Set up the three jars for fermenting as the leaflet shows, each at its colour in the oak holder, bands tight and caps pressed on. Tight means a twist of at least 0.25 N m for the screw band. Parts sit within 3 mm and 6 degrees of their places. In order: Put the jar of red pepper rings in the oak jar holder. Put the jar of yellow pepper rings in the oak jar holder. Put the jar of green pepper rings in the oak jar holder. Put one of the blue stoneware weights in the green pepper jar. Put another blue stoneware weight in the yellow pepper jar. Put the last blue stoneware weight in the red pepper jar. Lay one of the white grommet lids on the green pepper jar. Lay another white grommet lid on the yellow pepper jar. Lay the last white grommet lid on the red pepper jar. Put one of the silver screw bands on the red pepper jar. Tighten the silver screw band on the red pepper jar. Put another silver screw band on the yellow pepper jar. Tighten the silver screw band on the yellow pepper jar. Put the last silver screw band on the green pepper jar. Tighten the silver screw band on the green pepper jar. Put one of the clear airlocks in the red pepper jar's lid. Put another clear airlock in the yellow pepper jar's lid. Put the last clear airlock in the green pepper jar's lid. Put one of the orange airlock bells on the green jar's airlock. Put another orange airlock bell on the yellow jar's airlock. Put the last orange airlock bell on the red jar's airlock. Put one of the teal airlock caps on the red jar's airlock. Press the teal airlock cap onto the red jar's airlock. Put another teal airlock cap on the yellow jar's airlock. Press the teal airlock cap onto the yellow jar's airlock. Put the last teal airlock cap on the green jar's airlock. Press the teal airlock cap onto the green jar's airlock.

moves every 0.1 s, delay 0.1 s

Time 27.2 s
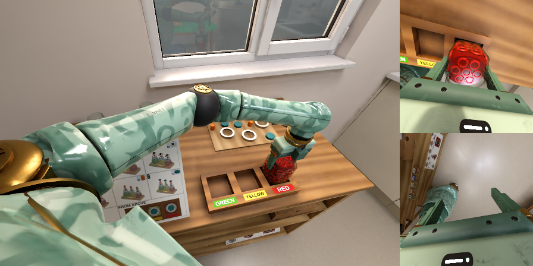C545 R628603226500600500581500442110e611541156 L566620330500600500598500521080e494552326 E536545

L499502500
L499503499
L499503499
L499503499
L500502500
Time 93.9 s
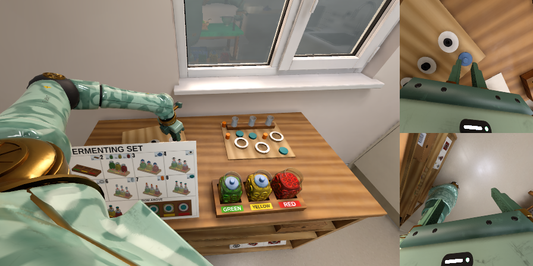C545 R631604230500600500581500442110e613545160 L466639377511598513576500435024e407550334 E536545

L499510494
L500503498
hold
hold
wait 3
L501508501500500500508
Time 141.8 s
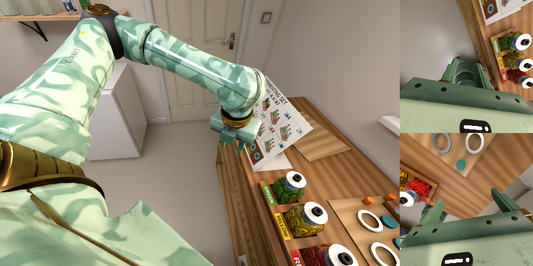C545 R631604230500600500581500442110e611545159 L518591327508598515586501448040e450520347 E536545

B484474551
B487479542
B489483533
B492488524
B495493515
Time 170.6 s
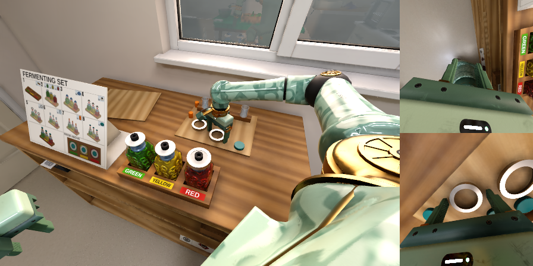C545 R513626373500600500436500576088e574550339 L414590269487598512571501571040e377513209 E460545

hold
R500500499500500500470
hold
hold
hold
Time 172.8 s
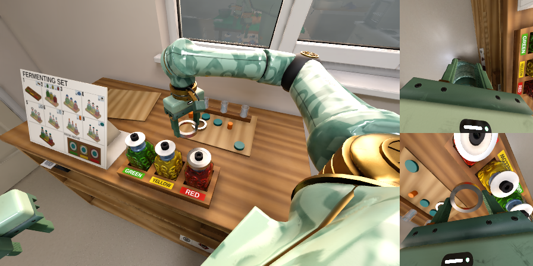C545 R483587343501600501432501427070e556541345 L414590269487598512571501571040e377513209 E460545

R471482472499459501500
R473490473500463500500
R476500476500470500500
R485510484500483500500
R494515493500494501500
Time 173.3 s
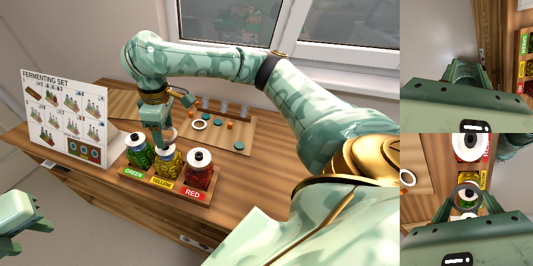C545 R469583329501600500491500400070e538541347 L414590269487598512571501571040e377513209 E460545

R499511498
hold
hold
hold
hold
hold
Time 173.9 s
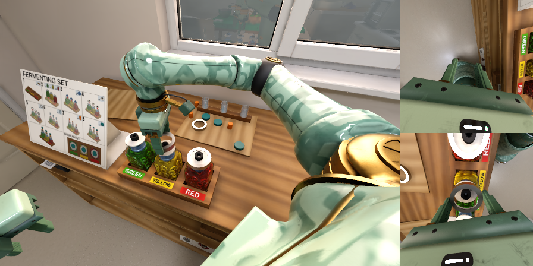C545 R468586328500600500493500400070e537545346 L414590269487598512571501571040e377513209 E460545

hold
R501501500
R502505501
R502511501
R501516500
R500515499
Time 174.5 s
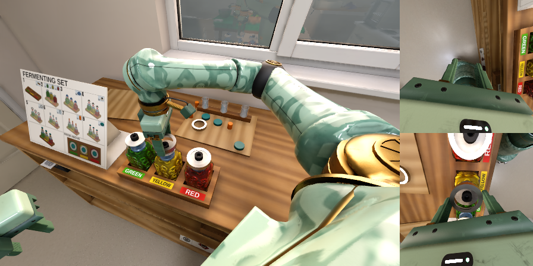C545 R468590329500600500493500400070e537547346 L414590269487598512571501571040e377514209 E460545

R500511499500504500500
R501508500500524499500
R500507501500546499500
R500507501501557499500
R501506500501559499500
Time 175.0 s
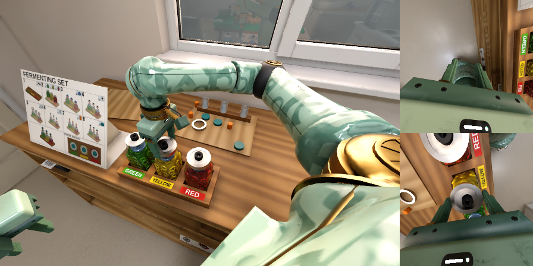C545 R468592329500600499451499413070e538547347 L414591269487598512571501571040e377514209 E460545

R501506501501559499500
R501506501500559499500
R501507501500559499500
R501507501500559498500
R501507501500559498500
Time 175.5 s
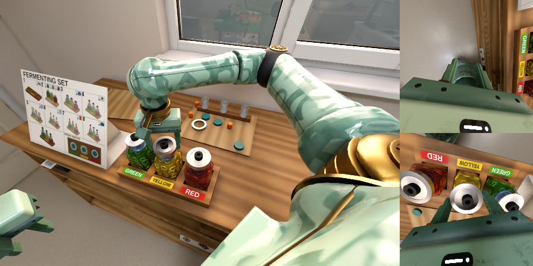C545 R468593329499600500400499502070e539539347 L414590269487598512571501571040e377514209 E460545

R501507502500559498500
R501507501500559498500
R501507502500560499500
R501507502500560499500
R502507502499559499500
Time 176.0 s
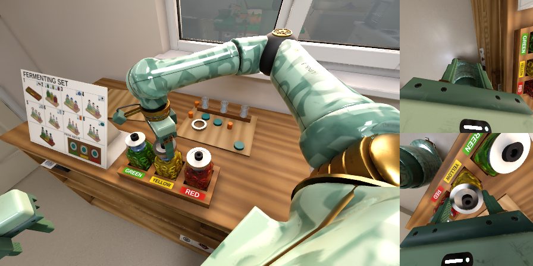C545 R468593329499600501454499589070e538531347 L414590269487598512571501571040e377514209 E460545

R502507502499559499500
R501505502499559499500
R501504501501559499500
R501504502501559499500
R501504502500559499500
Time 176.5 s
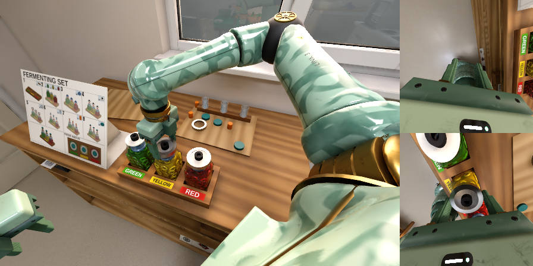C545 R468594329499600500556501583070e537523345 L414590269487598512571501571040e377514209 E460545

R501504502500559499500
R501504502500559499500
R501504502500559499500
R501504502500560499500
R501504502500556499500
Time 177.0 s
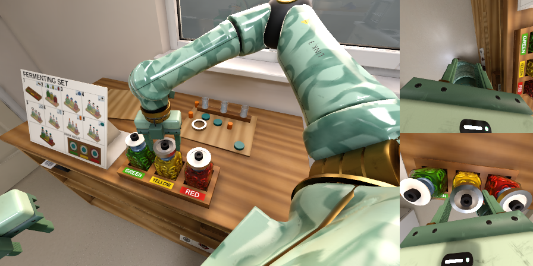C545 R468594329499600500599501490070e535515343 L414590269487598512571501571040e377514209 E460545

R501503502500535499500
R501503502500513499500
R501503501500503499500
hold
hold
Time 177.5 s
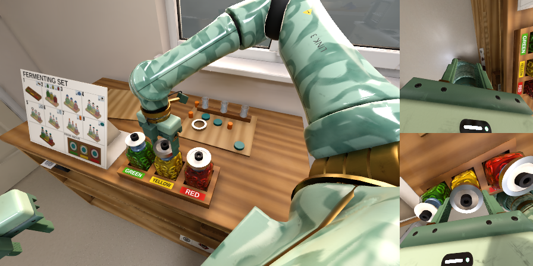C545 R468594329499600500587501450070e534510341 L414590269487598512571501571040e377514209 E460545

R500500500500500500500
hold
hold
hold
R500500500500500500514
hold
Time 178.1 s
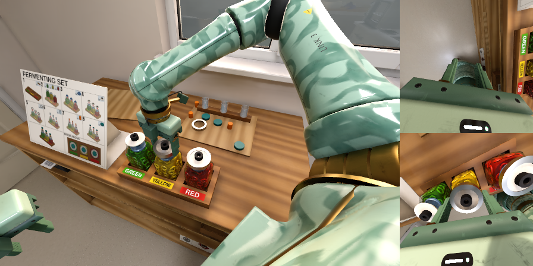C545 R468594328499600500587501450071e534510341 L414590269487598512571501571040e377513209 E460545

hold
hold
R501500500500499500500
R501501500500481499500
R501502501500458499500
R501502501500446499500
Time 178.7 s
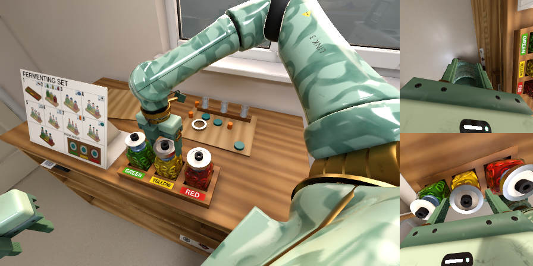C545 R468594328500600500595500468084e534511341 L414590269487598512571501571040e377513209 E460545

R501501500500443500500
R500500499500442500500
R500500499500442500500
R500500500500443500500
R501500500499443500500
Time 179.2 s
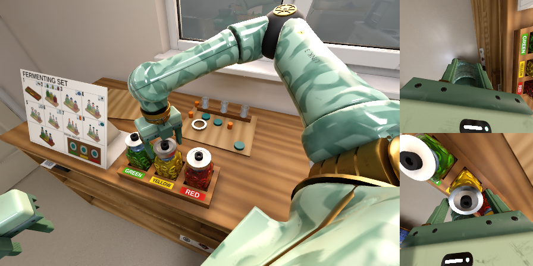C545 R468595329500600500575500567084e536520344 L414590269487598512571501571040e377513209 E460545

R501500500499442500500
R500500500500442500500
R500500499500442501500
R500500499500442500500
R501500499500442500500
